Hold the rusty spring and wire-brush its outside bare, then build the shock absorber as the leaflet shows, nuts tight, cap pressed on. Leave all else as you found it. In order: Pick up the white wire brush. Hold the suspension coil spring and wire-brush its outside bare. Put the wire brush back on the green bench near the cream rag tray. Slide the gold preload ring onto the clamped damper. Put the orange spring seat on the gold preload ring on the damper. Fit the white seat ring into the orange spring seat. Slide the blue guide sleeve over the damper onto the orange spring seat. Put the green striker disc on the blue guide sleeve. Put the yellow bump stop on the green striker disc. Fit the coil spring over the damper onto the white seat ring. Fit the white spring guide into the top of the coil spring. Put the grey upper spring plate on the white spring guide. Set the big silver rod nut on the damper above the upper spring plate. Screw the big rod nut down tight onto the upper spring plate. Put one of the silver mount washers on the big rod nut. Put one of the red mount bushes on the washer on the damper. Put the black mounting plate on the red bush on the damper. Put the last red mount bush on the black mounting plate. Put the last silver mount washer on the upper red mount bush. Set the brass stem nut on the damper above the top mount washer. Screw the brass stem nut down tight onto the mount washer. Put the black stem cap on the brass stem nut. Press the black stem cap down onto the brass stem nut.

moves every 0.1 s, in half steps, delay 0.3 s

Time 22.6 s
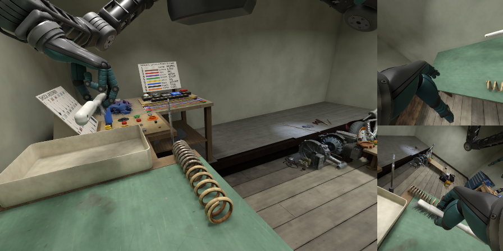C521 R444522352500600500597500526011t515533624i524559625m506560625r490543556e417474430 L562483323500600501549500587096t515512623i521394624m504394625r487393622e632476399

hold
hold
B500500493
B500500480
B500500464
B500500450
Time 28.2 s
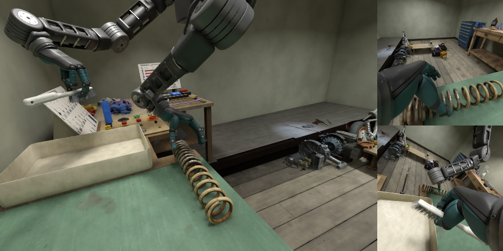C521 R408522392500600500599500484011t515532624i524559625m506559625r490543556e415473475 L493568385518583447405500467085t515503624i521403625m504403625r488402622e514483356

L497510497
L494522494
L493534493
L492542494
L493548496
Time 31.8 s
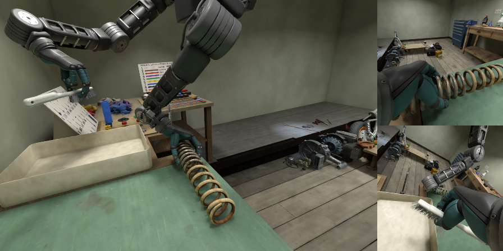C521 R408522393500600500599500484011t515532624i524559625m506559625r490543556e415473475 L492583384513583446403500477052t516485624i520420625m502418625r487419621e513487364

L510494490499536499500
L510494490500536500500t501475494i500514498m502510498
L510494490499538501500e494488486
L510494490497538500500
L510494490499538499500
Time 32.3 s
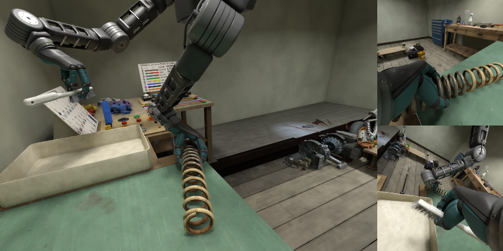C521 R408522393500600500599500484011t515532624i524559625m506559625r490543556e415473475 L494583381495583445400500510051t517485624i520419625m502418625r487419621e513486361

L510494490500536500500t500475495r501504500
L511494489499536501500
L509494489499538501500
L510494490499538499500
L511494489499536499500e507492485
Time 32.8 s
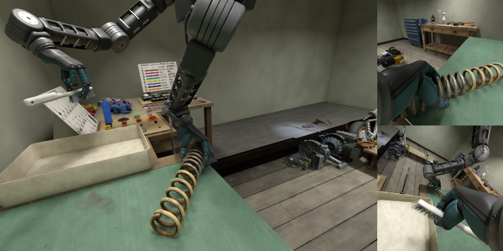C521 R408522393500600500599500484011t515532624i524559625m506559625r490543556e415473475 L497583378476583450409500543051t516485624i520420625m503418625r487419621e513483358

Rt503520493 L511494489499536501500e521498482
L511494489499538501500e527500479
L511494489500538500500e527498479
L511488489499536501500e529496478
L511486489499536501500e530496476
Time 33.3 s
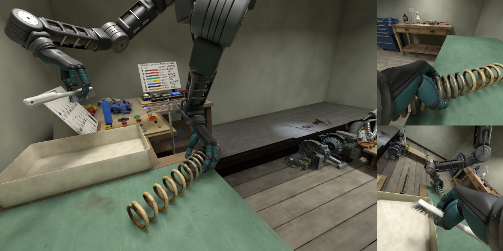C521 R408522392500600500599500484011t515532624i524559625m506559625r490543556e415473475 L499583375462583459427500568052t515485624i520420625m503418625r487419622e515482354

L511492489500538500500e530496476
L509496489499534501500e530496479
L509498489499528501500e530498485
L506506494499518501500e526504495
L500518497t501481497i500510499m502508499r500503500e518510504
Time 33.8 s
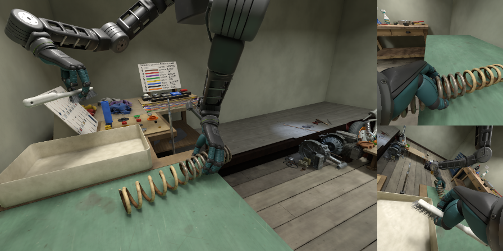C521 R408522392500600500599500484011t515532624i524559625m506559625r490543556e415474475 L501582373450583475456500590052t514485624i520420625m503418625r487419622e524481347

L497514500501504501500t500493500i500503500m501503500r500501500
Lt500501500i500499500m500499500r500499500
Lt500503500i500496500m500497500r500497500
Lt500504500i500494500m500495500r500495500
Lt501518500i500482500m500483500r500484500
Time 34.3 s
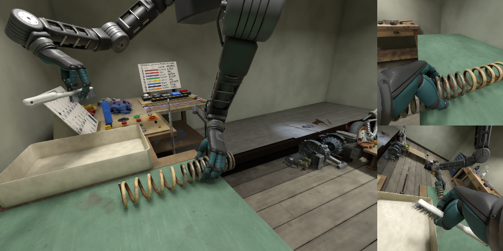C521 R408522392500600500599500484011t515532624i524559625m506559625r490543556e415473475 L502585372448583480464500593054t514487624i520420625m503417625r487418622e528482347

Li501482500m501485500r500487500
Lt501511499i501489499m501493499
Lt500502500i501500500
Lt500499500i500504500
Lt500499500m500501500
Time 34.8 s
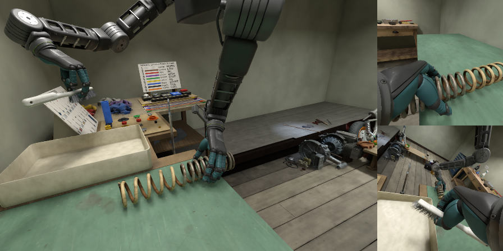C521 R408522392500600500599500484011t515532624i524559625m506559625r490543556e415473475 L502585372448583480464500593089t515504624i521400625m503401625r487403622e528482347

hold
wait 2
R503502503500506500500 L510492504e518502496
R507504507500514500500 L517480509e535502490
R514508514499528499500 L518462513497506503500e547500485
R520512520499540499500 L506442514494512508500e536492479
